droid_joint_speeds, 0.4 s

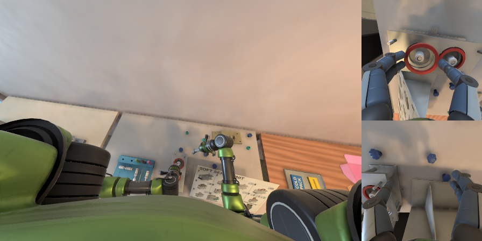R joints -10 -15 115 40 -96 98, 349 -105 148, 0 -1 -100, 13 -99 1, 119, tips 0 -69 146, 12 68 147, -12 67 147. L joints -81 -34 125 -40 -86 -96, 180 62 135, 0 0 -100, 100 4 0, 67, tips 0 43 146, 12 -41 147, -12 -41 147. Torso joints 788. Base. Camera 99 11 972, 50 8 -86, 16 -99 0

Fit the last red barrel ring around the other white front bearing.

[0.00, 0.00, 0.00, 0.00, 0.00, 0.00, 0.06, 0.000, 0.000, 0.000, 0.000, 0.000, 0.000, 0.000, 0.000, 0.000, 0.00, 0.03, -0.07, 0.00, 0.04, 0.00, 0.59, 0.000, 0.000, 0.000, 0.000, 0.000, 0.000, 0.000, 0.000, 0.000, 0.000, 0.000, 0.000, 0.000]
